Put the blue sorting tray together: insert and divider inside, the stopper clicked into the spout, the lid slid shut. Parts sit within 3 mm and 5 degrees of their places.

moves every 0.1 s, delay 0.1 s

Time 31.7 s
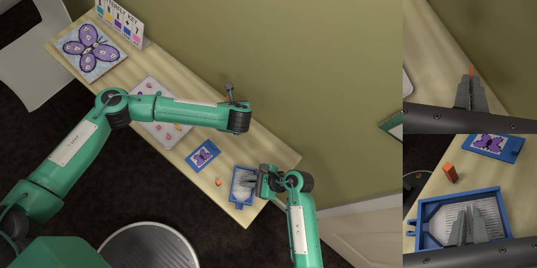C569 R534746291432572514521500598014e568710190 L524729363494577564600500509004e433683334

hold
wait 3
R499492500 L500499495500502500500
R500483498 L501499489500506500500
R505470493501502500500 L503499480500511500500
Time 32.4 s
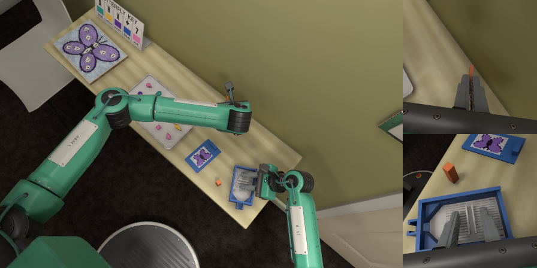C569 R533745291432572514521501598032e569709190 L524729362495577564600500507004e433683334

R512462485501505500500 L505499473500516500500
R522465474500509500500 L506500468500519500500
R530475464500512500500 L506500467500519500500
R535483459500513500500 L506500467500519500500
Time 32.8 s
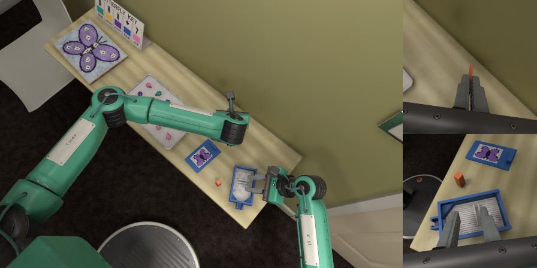C569 R540731284434572521530500596032e574704177 L526730351510577563599500484004e429684336

R536487458500514500500 L507500467499520500500
R536489458500514500500 L506500468499521500500
R536490458500514500500 L505500469500520500500
R535490459500513501500 L505499469500520500500
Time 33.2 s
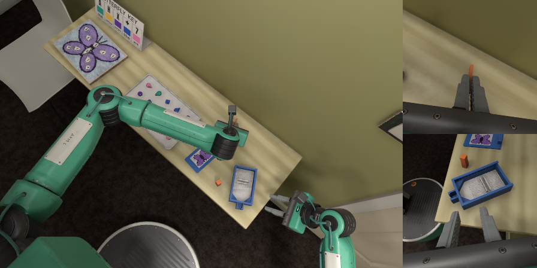C569 R556726266439572534548500588032e576699153 L529730338528577558590500456004e425684337

R534490460500513500500 L505500468500520500500
R529491465500511500500 L505500468500520500500
R523492472500509500500 L505500468500520500500
R515495481499506500500 L505499469499520500500e497497502
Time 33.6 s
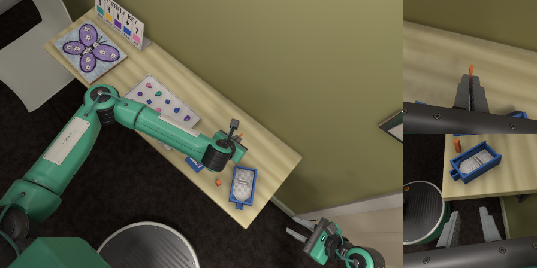C569 R568723252445571544562499579032e575693138 L532730326541577549576501435004e424684338

R509496489499504500500 L504500468499520500500e498496502
R503498495e500495495 L504500469500519500500
L504500469500519500500
L504500469499518499500
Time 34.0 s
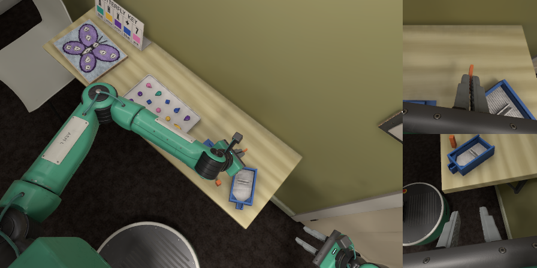C569 R573722246448572546567500574032e575689132 L534730311554577534552501415004e423683339

L503501470499517499500
R499499500 L502502472500516500500
L502502473500515500500
L502503475500514500500
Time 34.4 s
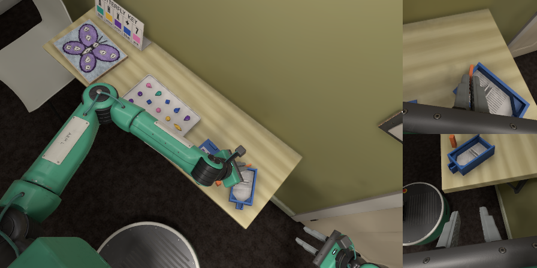C569 R573722246448572546567500575032e575689132 L536731301561577521533500405004e423683338

L502504479500512500500
L501505485500508500500
L499505491499505500500
L499503497
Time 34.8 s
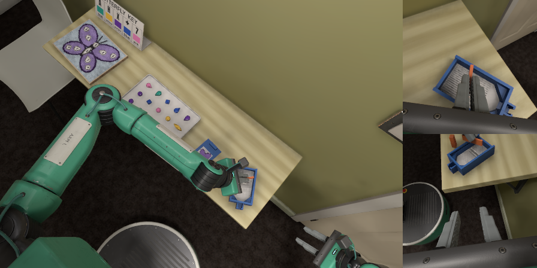C569 R573722246448572546567500575032e575689132 L537733291563577510515500401004e425684338

hold
L499499500
hold
L499500500
L500502502501500500500
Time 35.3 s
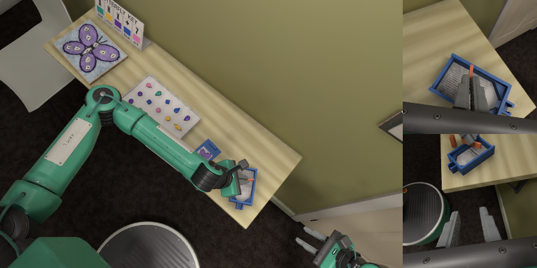C569 R573722246448572546567500575032e575689132 L537734291563577509514500401004e425685338

L502505503
L501506502501501500500
L500507500500503500500
L499505499500508500500e497496502
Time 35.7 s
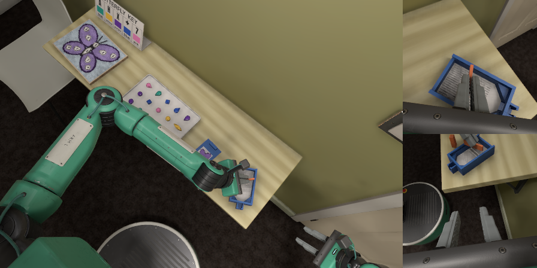C569 R573722246448572546567500575032e575689132 L538736292563577509513501401004e425685337

L498504499500514500500e494492504
L498503500500518500500e493490505
L498503499500518500500
L499503499500515500500
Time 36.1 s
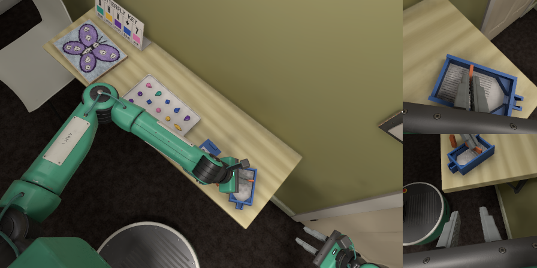C569 R573722247448572546567500575032e575690132 L538739291563577494490501401004e422682339

L499502499500511500500
L499504500
L498505500
L498507499
